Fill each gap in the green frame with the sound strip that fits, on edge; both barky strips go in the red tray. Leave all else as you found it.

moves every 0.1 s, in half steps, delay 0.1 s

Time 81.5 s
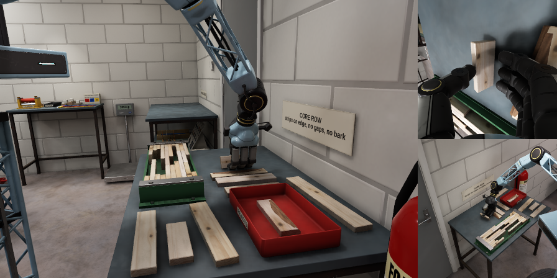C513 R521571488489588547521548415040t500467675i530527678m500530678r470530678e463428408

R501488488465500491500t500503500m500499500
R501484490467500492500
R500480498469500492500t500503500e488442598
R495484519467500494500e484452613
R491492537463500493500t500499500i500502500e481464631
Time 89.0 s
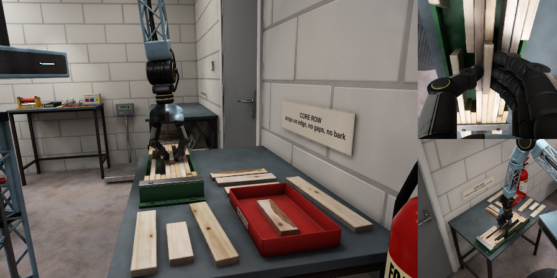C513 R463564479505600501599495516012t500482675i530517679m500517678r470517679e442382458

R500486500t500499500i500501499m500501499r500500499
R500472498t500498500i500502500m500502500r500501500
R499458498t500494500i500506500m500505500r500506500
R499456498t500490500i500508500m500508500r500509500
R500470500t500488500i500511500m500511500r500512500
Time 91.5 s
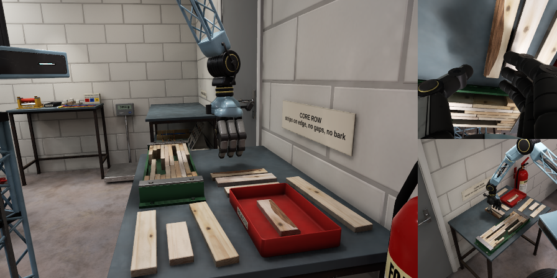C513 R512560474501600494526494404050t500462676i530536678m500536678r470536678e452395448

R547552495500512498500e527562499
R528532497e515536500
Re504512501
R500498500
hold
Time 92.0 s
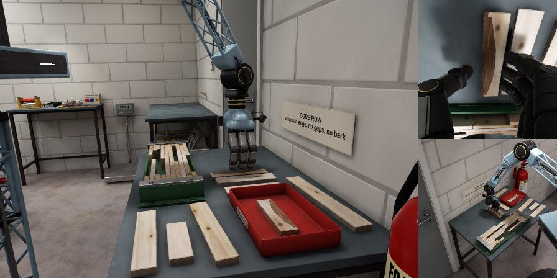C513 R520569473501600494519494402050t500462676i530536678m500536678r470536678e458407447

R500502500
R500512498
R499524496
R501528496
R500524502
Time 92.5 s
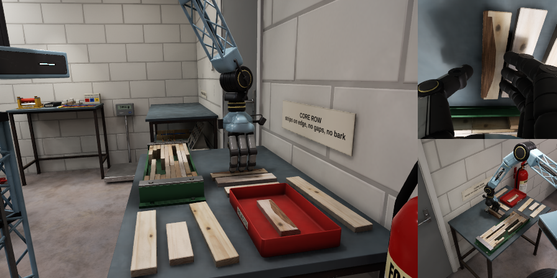C513 R520572473501600494519494402050t500462676i530536678m500536678r470536678e458409448

R497514512
R494506523
R492506531
R493506529
R496510507506500501500i500498500
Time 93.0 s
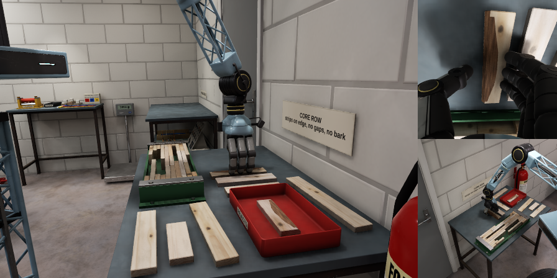C513 R520574477502600493519493402052t500462676i530538678m500537678r470537678e459411451

R502516484512500503500r500498500
R503520480512500503500i500497500r500498500
R501522488
R497516503m500500501
Ri500499500
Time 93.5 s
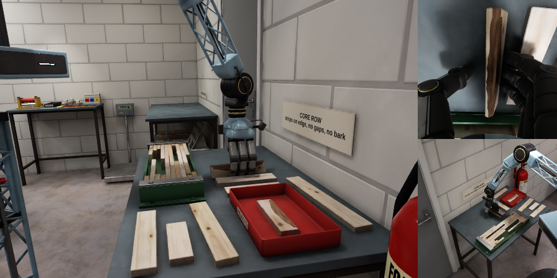C513 R520577475500600498519498402051t500462676i530535678m500536678r470536678e460413446

Ri500501500
Rt500498501
Rt500498501
Rt500500501i500498500m500498500r500498500
Rt500504500i500495500m500495500r500495500
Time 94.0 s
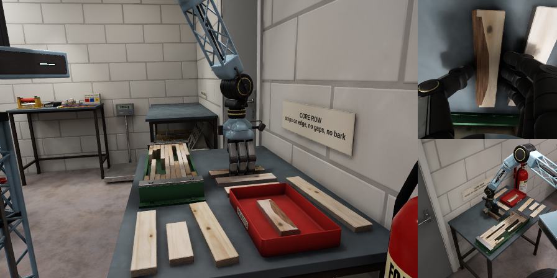C513 R520577476500600499519499402049t500463675i530536678m500536678r470535678e460414445

Rt500508500i500491500m500491500r500492500
Rt500511500i500489500m500489500r500490500
Rt500504500i500489500m500488500r500501500
Rt500502499i500501499m500500499r500500499
Rt500506498i500501499m500500499r500499499
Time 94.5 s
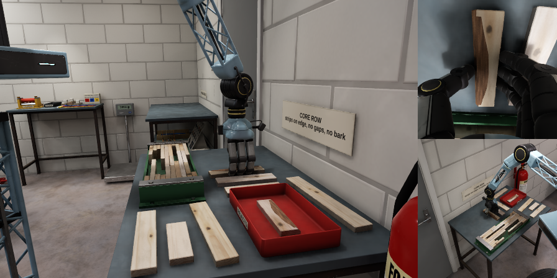C513 R520577476500600500519499402041t500464677i530528679m500528679r470530678e460414445

Rt500510497i500500498m500499498r500496499
Ri500498499
R499492496i500497499m500496499
R499474496
R501446496e489460487
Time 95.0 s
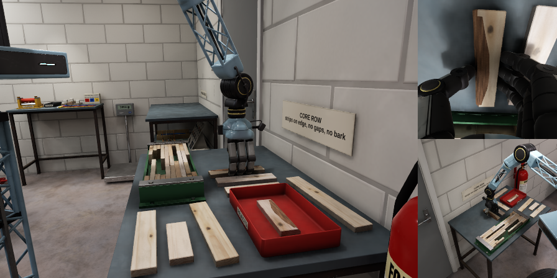C513 R520576475500600499519499402041t500466675i530530678m500530678r470530678e460413445

R500426492500496500500
R506418475500484500500
R510422453500472500500
R515446423500458500500
R519472400500444502500
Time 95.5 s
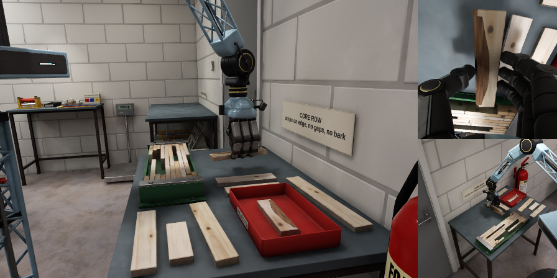C513 R521557469501600499533499406041t500466675i530530678m500530678r470530678e456400438

R523492384500436502500e502508385
R527498379500432500500e500516378
R523500376500432500500
R523498378500432500500
R524500380500432500500
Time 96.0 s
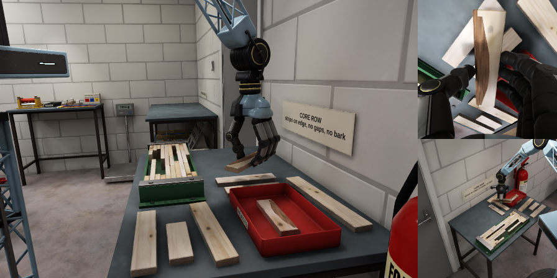C513 R527555438502600499580498441041t500466675i530530678m500530678r470530678e455401410

R525500378500432500500
R525500378500432500500e480538392
R524504382500434500500
R520514398500442500500
R516524420500454500500
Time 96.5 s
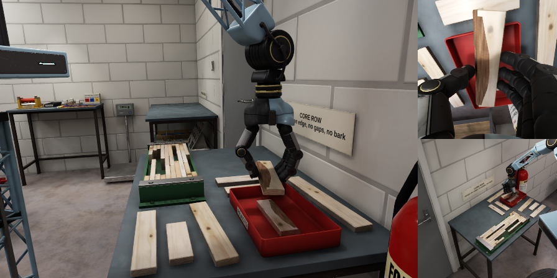C513 R533556406501600500600499498041t500466675i530530678m500530678r470530678e450409382

R511534449500470500500
R505538470499482498500
R502526490
hold
hold
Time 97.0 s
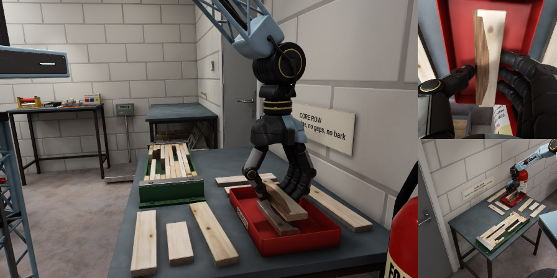C513 R535563396502600500598498518041t500466675i530530678m500530678r470530678e449419373

hold
R502510500
R504520501500502498500
R503528503e505526495
R502528500e505526495
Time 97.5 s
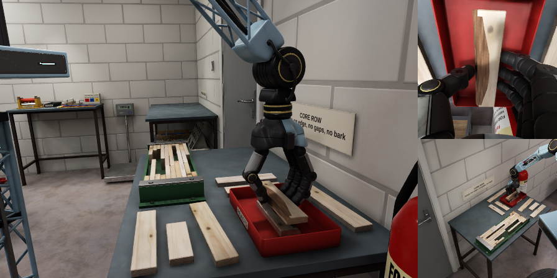C513 R535566396503600500598497517041t500466675i530530678m500530678r470530678e449420374

R500526500e504520499
R500520502e504514501
R500514502e502510500
R500510498e502508500
Re502506500
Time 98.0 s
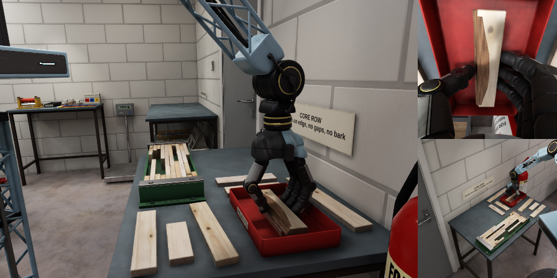C513 R536572396503600500598497517041t500466675i530530678m500530678r470530678e451426373

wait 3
Rt500504500i500498500m500498500r500498500
Rt500499500i500499500m500499500r500499500
R498498500i500501500m500501500r500501500
R498496500
R500486500t500499500i500502500m500502500r500502500
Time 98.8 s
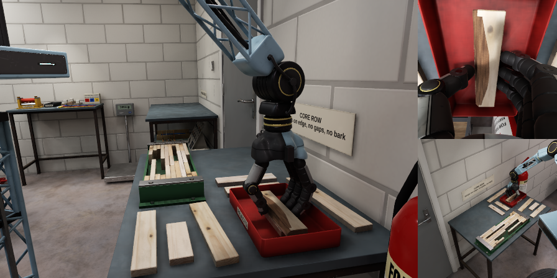C513 R536572396503600500598497517043t500464676i530530678m500531678r470531678e451426373

R500476500
R500464500t500496500i500504500m500504500r500504500
R500458502t500497500i500505500m500505500r500504500
R500454502r500504500
R500456500
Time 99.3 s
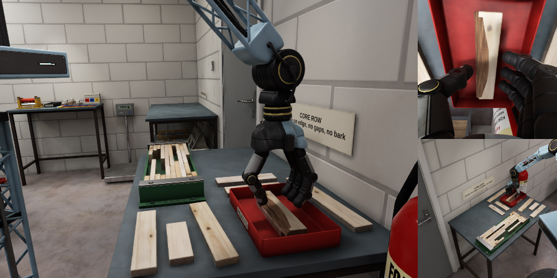C513 R535565396503600500598497517049t500462676i530534678m500535678r470535678e449420373

R500472500
hold
hold
hold
R492490531502484500500m500499500
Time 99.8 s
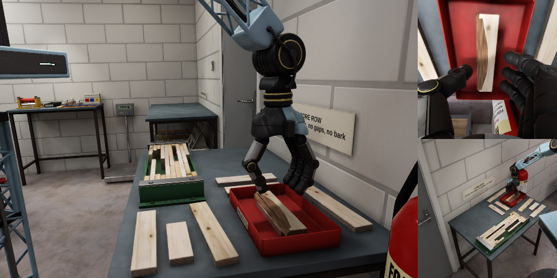C513 R536559396503600500598497517052t500461676i530537678m500537678r470537678e448416373

R486484564502468499500t500501500i500499500r500499500
R484486580500450498500
R482492580500438498500e502498507
R485496575503432497500e502508499
R486498571503430497500e503512497
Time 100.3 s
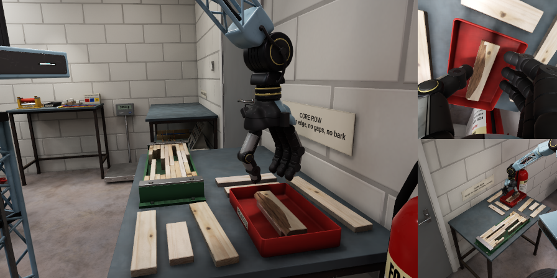C513 R533557411504600502587496549051t500462676i530536678m500536678r470536678e448413375

R486500571503428497500e505518497
R486502571502428499500e507524498
R484502570504430499500
R486500571504430499500
R486502571504432499500
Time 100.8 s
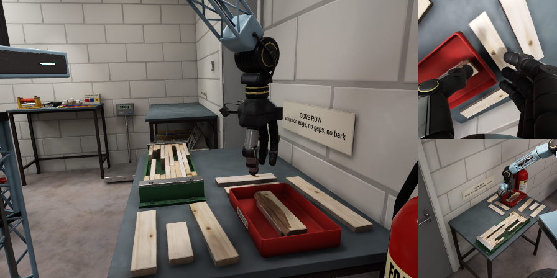C513 R529557430503600507539492592051t500462676i530536678m500536678r470536678e450418375

R488506571504436499500
R489522567504448501500e518544517
R488538565502462500500
R490550557502476500500
R490548549502486499500
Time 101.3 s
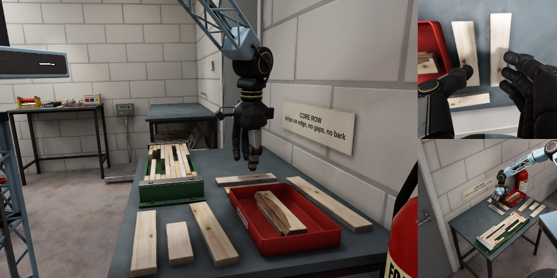C513 R526562450498599510486489598051t500462676i530536678m500536678r470536678e455429382

R493530527
R498510510
hold
hold
R500514498
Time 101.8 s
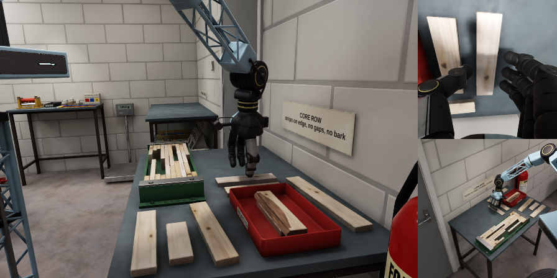C513 R525568455499599511482489598051t500462676i530536678m500536678r470536678e457432384

R500528498
R500536500
R500532502e505526503
R500522502e504522501
R500516500
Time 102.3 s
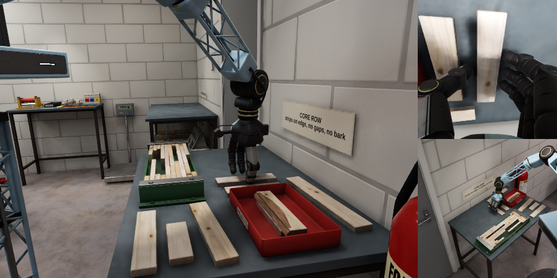C513 R525574455498599511483489598051t500462676i530536678m500536678r470536678e458436385

hold
R500504500500500500500t500499500
hold
hold
Rt500502501i500497500m500496500r500496500
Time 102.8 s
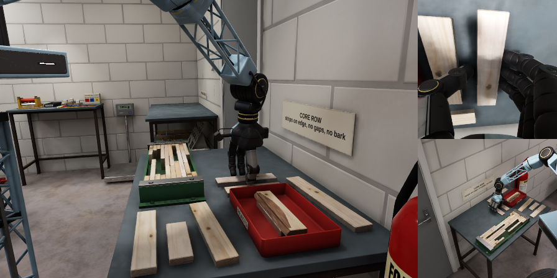C513 R525576455498599511483489598050t500463675i530536678m500536678r470536678e458438385

Rt500506501i500493500m500492500r500493500
R498502501t500509501i500490500m500490500r500490500
Rt500512500i500489500m500488500r500489500
R498502501500500500500t500500499i500493500m500499500r500493500
R500504502496500499500t500504498i500500499m500499498r500500499
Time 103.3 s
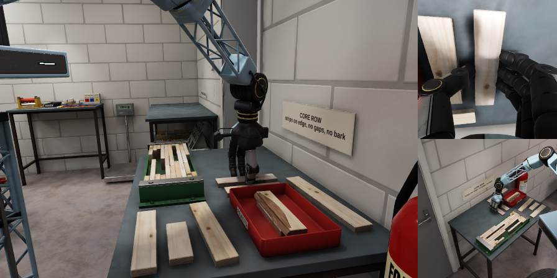C513 R525576455499599510483490598039t500466677i530528679m500528679r470528679e458437385

R499502506486500498500t500507498i500500499m500498499r500500499
R496496509474500496500m500498499
R496494516467500494500
R496492516465500493500t500508498i500498499m500497499r500498499
R497492514462500495500
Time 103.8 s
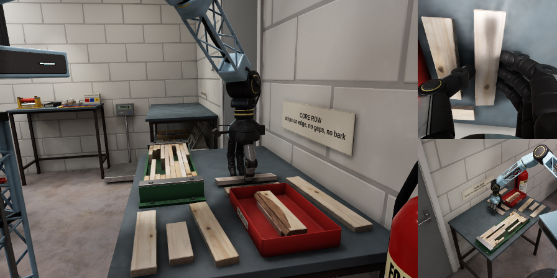C513 R524575457502600492483508598039t500466676i530529678m500529678r470529678e461431398

R497494514462500495500t500509498i500496499m500495499r500496499e513486604
R496494516463500493500e511498602
R497496514463500493500
R497498514463500493500
R497500514463500493500t500505499
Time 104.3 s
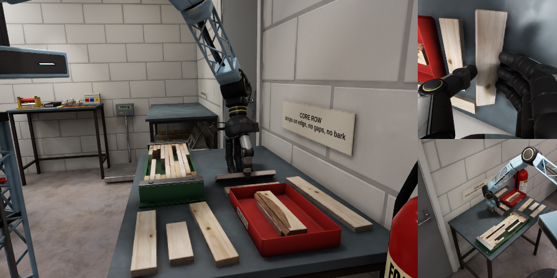C513 R524573460507592461484539590034t500470675i530527677m500527678r470527678e465427423

R497502514461500492500
R497504514461500492500t500506499i500497500m500496500r500497500
R497506514462500495500
R497506512465500493500t500507498m500496499
R499506506476500496500i500497499r500497499
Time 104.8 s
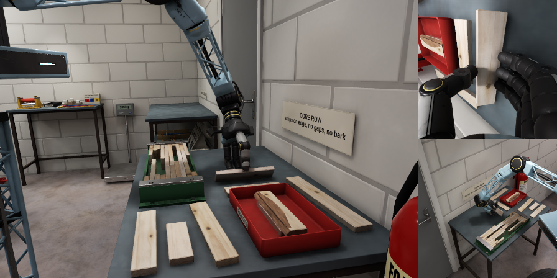C513 R523573463511574434487567573032t500471675i530526678m500526678r470526678e464434449

Re498520516
hold
hold
R500500502508500500500t500505499i500498499m500497499r500498499
R499498504516500502500t500502500i500499500m500499500r500499500
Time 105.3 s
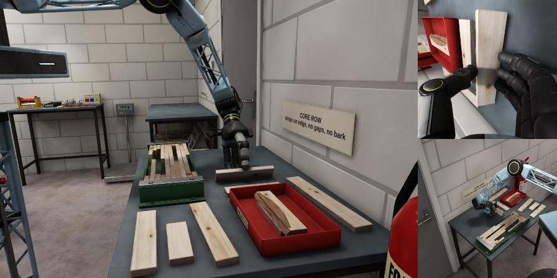C513 R523573464513571430488571570032t500470675i530526678m500526678r470526678e464438454

R498496508523500506500t500499500i500501500m500501500r500501500
R497494512527502507500
R497492514532502506500i500502500m500502500r500502500
R497490512535500507500t500500499i500502500m500502500r500502500
R497490512537500507500i500502500m500502500r500502500e502470412
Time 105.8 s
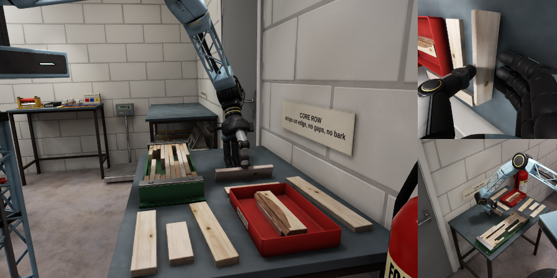C513 R523572467509584447486554583036t500467676i530527678m500527678r470527678e465431444

R498488510535500507500i500502500e500478409
R499482506533500506500t500501500m500501500
R499478498533500506500
R503482478537502507500m500501500r500501500
R508492459539502508500i500501500m500502500r500502500
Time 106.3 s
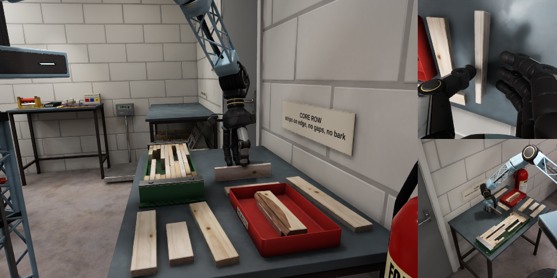C513 R522568469505597475483526595037t500468675i530529678m500529678r470528678e464424423

R509508455543500509500
R506518467541500508500
R502514482528500505500
R501506494512500501500
Rt500499501
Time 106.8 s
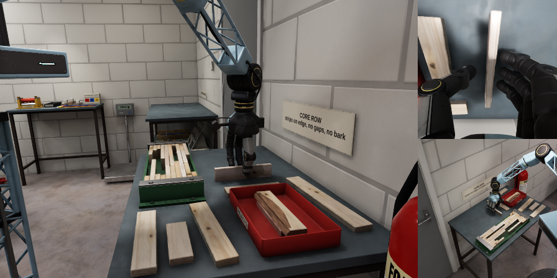C513 R524570462499600504482495598039t500468675i530530678m500530678r470530678e460430395

hold
R501498496
hold
R500498498
R500498498
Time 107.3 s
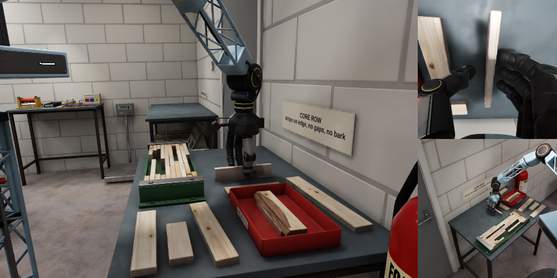C513 R524570462499600505483495598040t500467676i530530678m500530678r470530678e460430393

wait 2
R498500500
hold
R500500500t500504500i500498500m500497500r500497500
R501500502t500505500i500496500m500495500r500496500
R501500504t500505500r500496500
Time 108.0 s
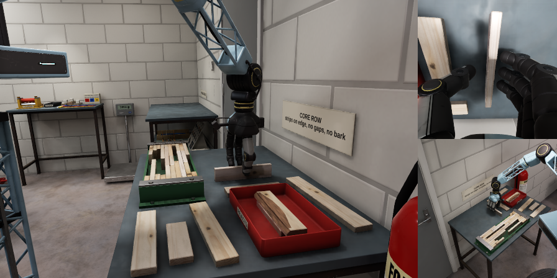C513 R524570461499600505483495598039t500467676i530530678m500530678r470530678e460430393

Rt500505500i500496500m500495500r500496500
R500500502t500505500i500496500m500495500r500496500
Rt500505500i500496500m500495500r500496500
Rt500505500i500496500m500495500r500496500
Rt500505500i500496500m500495500r500496500
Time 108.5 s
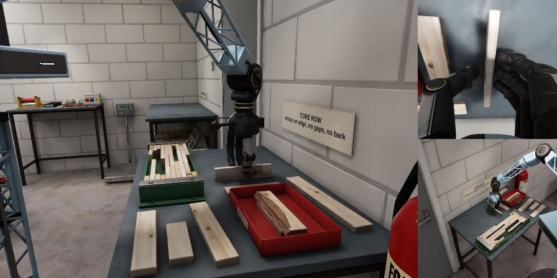C513 R524570462499600505483495598023t500476676i530523678m500522678r470523678e460430394

Rt500505500i500496500m500495500r500496500
Rt500505500i500496500m500495500r500496500
Rt500505500i500496500m500495500r500496500
Rt500501500i500496500m500499500r500496500
Ri500496500m500500499r500496500
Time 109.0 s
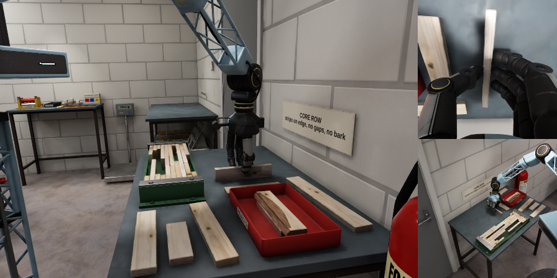C513 R524570462499600505483495598012t500481676i530518678m500517679r470518678e460430394

R500502502t500502499i500501500m500498499r500501500
Rt500507497i500499499m500496498r500499499
Rt500512495i500497498m500493498r500497498
Rt500515495i500493498m500491498r500493498
hold
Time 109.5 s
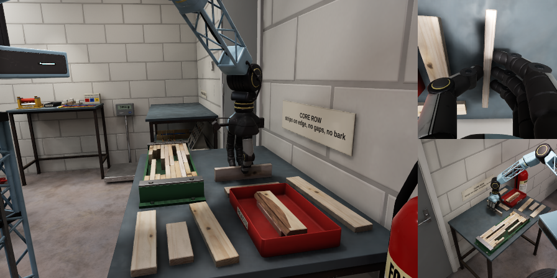C513 R524570463499600505483495598011t500482675i530517678m500516678r470517678e460430394

R500498500t500512495m500491497r500493498
R500486500e496496491
R498468500
R496444499500502500500
R491426502500506500500
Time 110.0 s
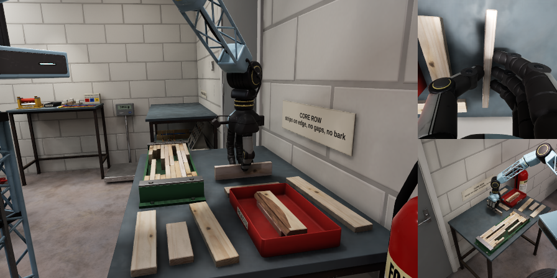C513 R524567462499600505483495598010t500483675i530517678m500516678r470517678e459429393

R480420505500516500500
R466426506501530502500e478432490
R452452509501544502500e480440497
R444478510501556504500e483446508
R437494513501562504500e486448521
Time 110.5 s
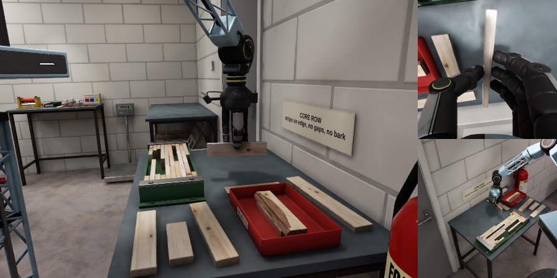C513 R517549464500600506503494600010t500483675i530517678m500516678r470516678e454412391

R437498513501566504500e487446528
R437498511501566502500e486448530
R437498511501566502500e485448533
R437500511501566502500
R437498513501566502500
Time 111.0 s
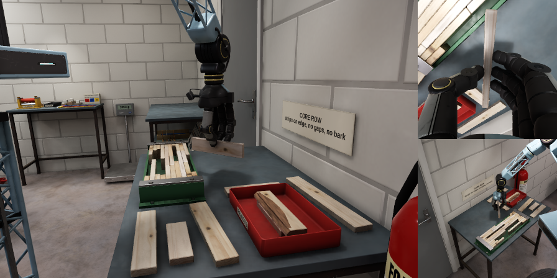C513 R501549467502600506559494581010t500483675i530517678m500516678r470516678e450397399

R437500513501566502500
R439500511501564502500
R446504511501558502500e486462556
R454510509501550502500e490474555
R466520506501536502500e497488551
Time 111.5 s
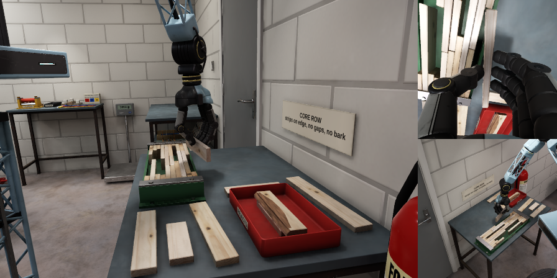C513 R485549471504600506593494535010t500483675i530517678m500516678r470516678e446383415

R478524505502522500500e502498542
R489516501500510500500e503504521
R496506501
hold
hold
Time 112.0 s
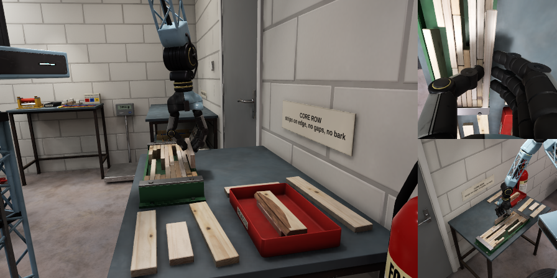C513 R480553472505600506598494516010t500483675i530517678m500516678r470516678e446382423

R500506500
R500512500501498502500
R500514498t500511496i500493497m500490496r500493497
R501512496
R501510496
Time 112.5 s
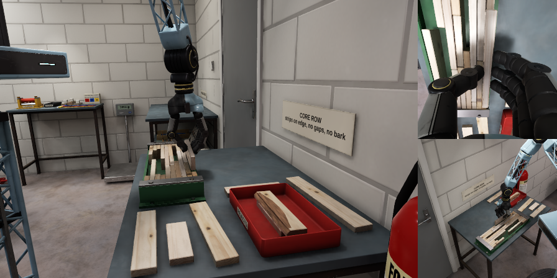C513 R480555472504600507598495518010t500483675i530517678m500516678r470516678e447384422

R500508498498500500500
R500508498496500499500
R500512502494500499500
R499520504494500499500
R499524504494500499500
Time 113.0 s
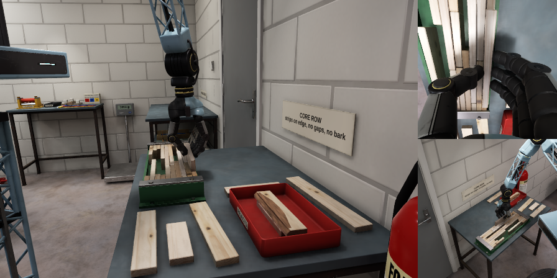C513 R480558471504600505598495518010t500483676i530516678m500516678r470516678e448385426

R500524502
R498520501498500500500
hold
hold
hold
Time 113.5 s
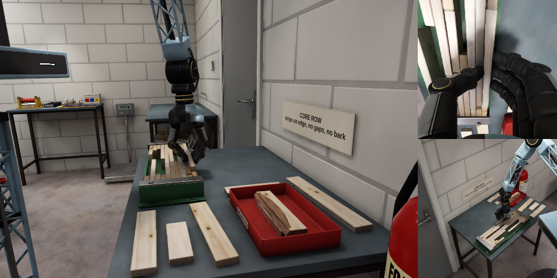C513 R480563472504600502598495518010t500483676i530516678m500516678r470516678e450388433

R500500500
Rt500509497i500495498m500493497r500495498
R500502500500502500500t500503499i500498499m500498499r500498499
Rt500499500i500501500m500501500r500501500
hold
R500498500t500499500i500501500r500501500
R498486500t500498500m500501500
